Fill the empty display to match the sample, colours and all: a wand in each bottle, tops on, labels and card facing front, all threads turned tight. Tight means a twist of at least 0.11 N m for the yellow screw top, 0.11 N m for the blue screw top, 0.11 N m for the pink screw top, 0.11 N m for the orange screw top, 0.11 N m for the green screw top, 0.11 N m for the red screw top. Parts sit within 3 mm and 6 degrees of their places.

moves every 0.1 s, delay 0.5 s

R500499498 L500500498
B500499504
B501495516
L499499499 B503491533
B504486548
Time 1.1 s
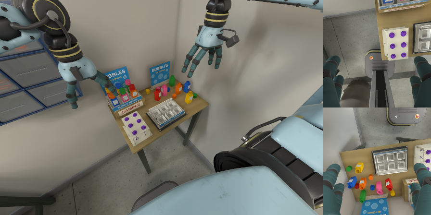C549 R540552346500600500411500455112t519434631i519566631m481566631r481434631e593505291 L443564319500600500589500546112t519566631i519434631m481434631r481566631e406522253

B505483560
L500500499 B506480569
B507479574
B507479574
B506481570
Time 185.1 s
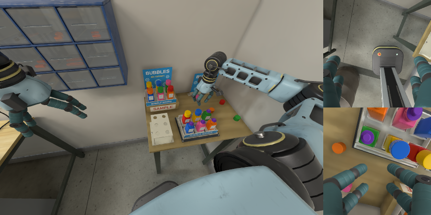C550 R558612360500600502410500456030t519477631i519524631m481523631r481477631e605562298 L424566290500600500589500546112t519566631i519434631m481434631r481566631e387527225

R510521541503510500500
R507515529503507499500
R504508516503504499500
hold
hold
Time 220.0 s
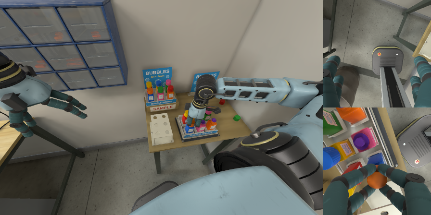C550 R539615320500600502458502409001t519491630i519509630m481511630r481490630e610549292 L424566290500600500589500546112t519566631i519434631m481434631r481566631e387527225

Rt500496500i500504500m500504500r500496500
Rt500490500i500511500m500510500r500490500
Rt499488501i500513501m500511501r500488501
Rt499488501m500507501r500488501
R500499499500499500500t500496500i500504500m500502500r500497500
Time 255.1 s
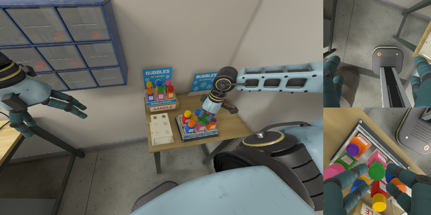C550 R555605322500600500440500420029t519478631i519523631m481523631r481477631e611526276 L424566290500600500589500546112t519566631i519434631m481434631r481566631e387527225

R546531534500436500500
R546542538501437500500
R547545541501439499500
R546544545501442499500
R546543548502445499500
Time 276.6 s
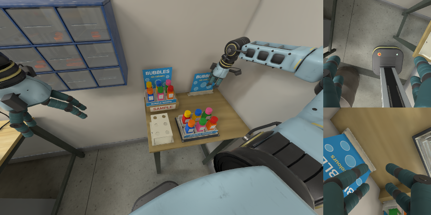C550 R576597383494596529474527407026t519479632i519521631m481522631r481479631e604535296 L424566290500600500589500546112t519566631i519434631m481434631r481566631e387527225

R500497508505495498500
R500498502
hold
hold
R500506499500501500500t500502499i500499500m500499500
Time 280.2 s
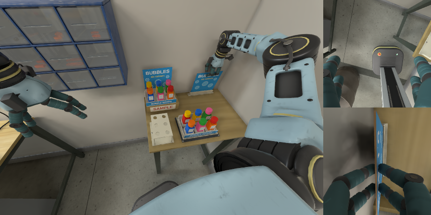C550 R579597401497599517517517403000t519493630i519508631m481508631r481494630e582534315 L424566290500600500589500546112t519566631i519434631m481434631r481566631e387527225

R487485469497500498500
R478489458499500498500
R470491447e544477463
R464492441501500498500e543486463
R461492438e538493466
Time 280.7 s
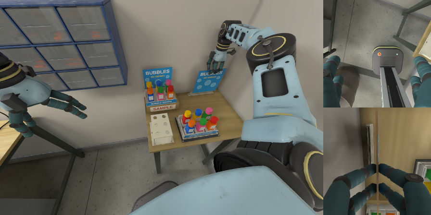C550 R579590395500600502517502402000t519494630i519508631m481508631r481494630e576533317 L424566290500600500589500546112t519566631i519434631m481434631r481566631e387527225

R460493437501500499500
R460493436500500499500
R461493436500500499500
R463495440500500498500t500503499m500490496r500506498
R467499446
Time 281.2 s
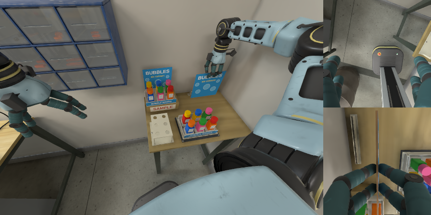C550 R568586376503600503517502401000t519494630i519508631m481508631r481494630e593525303 L424566290500600500589500546112t519566631i519434631m481434631r481566631e387527225

R476507460
R485513475499500500500
R494513488
hold
hold
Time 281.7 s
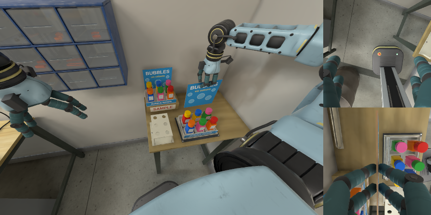C550 R552584352506600505517504402000t519494630i519508631m481508631r481493630e601524293 L424566290500600500589500546112t519566631i519434631m481434631r481566631e387527225

hold
hold
hold
hold
hold
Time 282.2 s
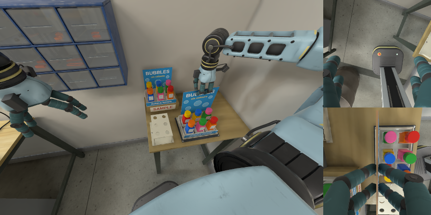C550 R549588346506600504517503402000t519493630i519508631m481507631r481493630e602525293 L424566290500600500589500546112t519566631i519434631m481434631r481566631e387527225

hold
R499500498
R499502498500499501500
R499504498
R499506499
R499506499
R499507499
R499506498
R499506498
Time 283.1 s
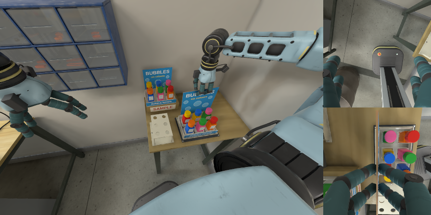C550 R548589346506600504517503402000t519493630i519508631m481507631r481493630e603526293 L424566290500600500589500546112t519566631i519434631m481434631r481566631e387527225

R498505498
R497504498500500501500
R497503498
R500503499499500502500
R502504499
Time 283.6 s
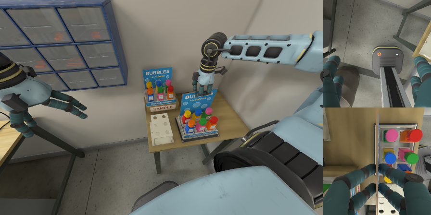C550 R548591346505600504518503402000t519493630i519508631m481507631r481493630e602526293 L424566290500600500589500546112t519566631i519434631m481434631r481566631e387527225

R503505499500500503500
R503505499
R503505499500500502500
R504505499500500502500t500503499i500490495m500490494
R503505499
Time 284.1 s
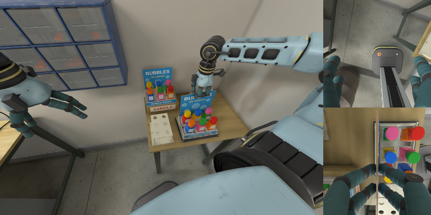C550 R547593346504600503518503402000t519493630i519508631m481507631r481493630e603527294 L424566290500600500589500546112t519566631i519434631m481434631r481566631e387527225

R503506499500500502500
R503506499
R502506499
R501506499
R500506498
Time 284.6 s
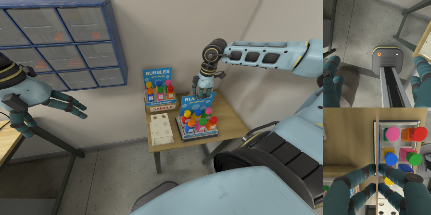C550 R549596346501600503518503402000t519493630i519508630m481507630r481493631e605531293 L424566290500600500589500546112t519566631i519434631m481434631r481566631e387527225

R500506498i500491496m500491496
R501505498
R501505499
R500504499
R500503499
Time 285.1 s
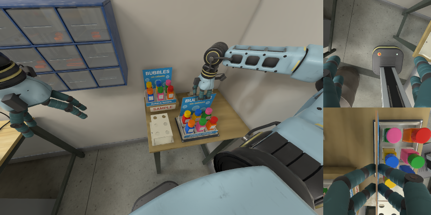C550 R549599346499600503518503402000t519493630i519507630m481507630r481493631e605532293 L424566290500600500589500546112t519566631i519434631m481434631r481566631e387527225

hold
hold
R500499499
R500499498
hold
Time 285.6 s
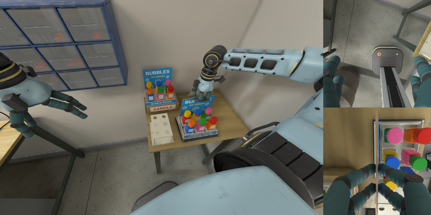C550 R550601346499600503518503402000t519493630i519507630m481507630r481493630e605533293 L424566290500600500589500546112t519566631i519434631m481434631r481566631e387527225

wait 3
Rt500502499i500494497m500494497r500505498
Rt500501499i500498499m500498499r500501499
Rt500499500i500501500m500501500r500499500
Rt500497500i500503500m500503500r500497500
Rt500494500i500505500m500505500r500494500
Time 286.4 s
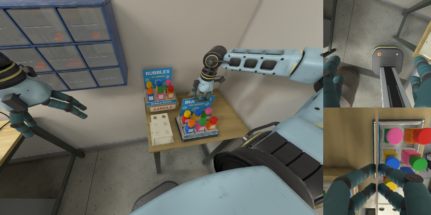C550 R550601346499600503518503402000t519493630i519508630m481508630r481492631e606533293 L424566290500600500589500546112t519566631i519434631m481434631r481566631e387527225

Rt500491500i500508500m500509500r500491500
Rm500507500r500493500
Rt500496501m500504501
R500497499
R500490499
R500482498
R500470498
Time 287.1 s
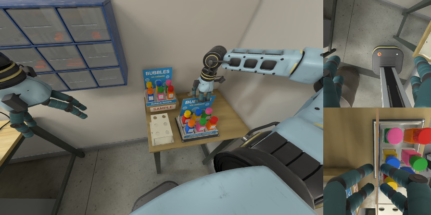C550 R550601346500600503518503402015t519484630i519515631m481515630r481484631e606533293 L424566290500600500589500546112t519566631i519434631m481434631r481566631e387527225

R500462494t500493500i500507501m500508500r500493501
R500455484t500481500i500519501m500520500r500481501
R500453471t500481500i500520500m500520500r500480500
R501457461
R502465456
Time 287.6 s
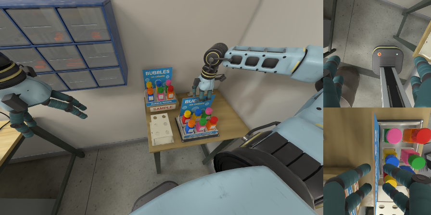C550 R550597346500600503518503402018t519483631i519517631m481517631r481483631e606532292 L424566290500600500589500546112t519566631i519434631m481434631r481566631e387527225

R502475462
R501483471
R500490483
hold
hold
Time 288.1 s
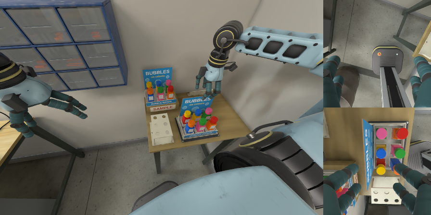C550 R550578334499600504518504402059t519462631i519538631m481537631r481462631e609529284 L424566290500600500589500546112t519566631i519434631m481434631r481566631e387527225

hold
hold
hold
hold
hold
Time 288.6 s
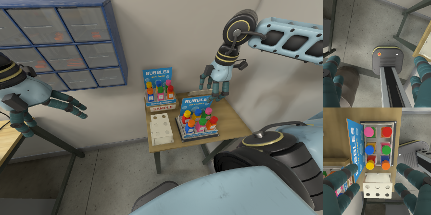C550 R550575329499600503518503402060t519462631i519538631m481538631r481462631e610527280 L424566290500600500589500546112t519566631i519434631m481434631r481566631e387527225

hold
hold
hold
hold
hold
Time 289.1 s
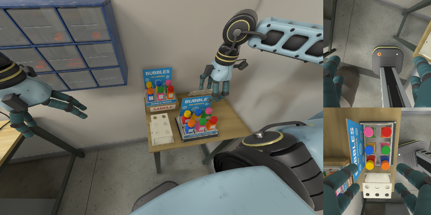C550 R550575329499600503518503402060t519462631i519538631m481538631r481462631e610527280 L424566290500600500589500546112t519566631i519434631m481434631r481566631e387527225

hold
hold
hold
hold
hold
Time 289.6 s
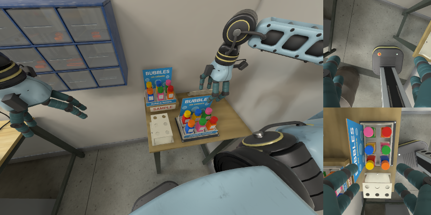C550 R550575329499600503518503402060t519462631i519538631m481538631r481462631e610527280 L424566290500600500589500546112t519566631i519434631m481434631r481566631e387527225

done
